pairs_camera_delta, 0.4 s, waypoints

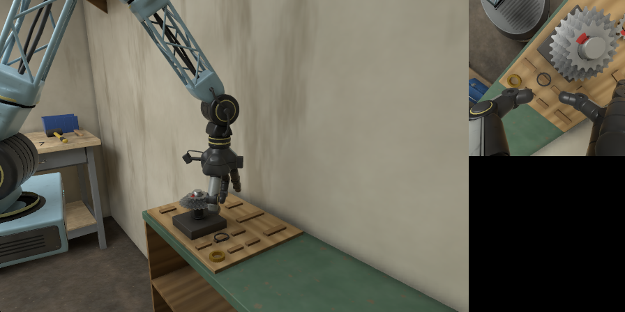R -42 142 922, -2 96 28, 20 -27 94, 43, tips 0 -36 159, 30 125 157, 0 31 160, -30 121 160. Camera 505, -2 -96 -28

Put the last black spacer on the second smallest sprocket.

position x=+8 y=+76 z=+13 rotation rx=-0.4 ry=+12.3 rz=+1.9 grip=+2 thumb thumb_x=+0 thumb_y=+0 thumb_z=-1 index index_x=+0 index_y=+1 index_z=+0 middle middle_x=+0 middle_y=+2 middle_z=+0 ring ring_x=+0 ring_y=+4 ring_z=-4
